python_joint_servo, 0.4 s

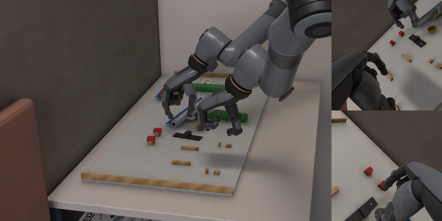R joints 81 51 -93 95 55 -47 68, 671 -70 79, -2 2 -100, 98 22 -2, 23, tips 17 19 124, 26 72 125, 6 44 75, -13 40 67. L joints 106 69 -125 132 37 -45 101, 520 106 102, 0 -1 -100, -98 17 0, 30, tips 18 -15 108, 27 -78 109, 6 -44 75, -13 -40 67. Torso joints 631. Camera 238 1329 650, 30 -88 -36, -95 -30 -5
right.servo_j([1.408, 0.885, -1.615, 1.663, 0.952, -0.823, 1.186])
right.gripper.move(0.023)
right.move_thumb(0.017, 0.019, 0.124)
right.move_index(0.026, 0.072, 0.125)
right.move_middle(0.006, 0.044, 0.075)
right.move_ring(-0.013, 0.040, 0.067)
left.servo_j([1.852, 1.211, -2.182, 2.304, 0.641, -0.788, 1.764])
left.gripper.move(0.030)
left.move_thumb(0.018, -0.015, 0.108)
left.move_index(0.027, -0.078, 0.109)
left.move_middle(0.006, -0.044, 0.075)
left.move_ring(-0.013, -0.040, 0.067)
torso.move(0.631)

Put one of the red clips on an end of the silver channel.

right.servo_j([1.435, 0.549, -1.579, 1.344, 0.913, -1.131, 1.563])
right.gripper.move(0.013)
right.move_thumb(0.016, 0.021, 0.124)
right.move_index(0.026, 0.071, 0.125)
left.servo_j([1.848, 1.263, -2.195, 2.334, 0.628, -0.787, 1.737])
left.gripper.move(0.029)
left.move_thumb(0.018, -0.014, 0.108)
left.move_index(0.027, -0.079, 0.109)
left.move_ring(-0.013, -0.041, 0.066)
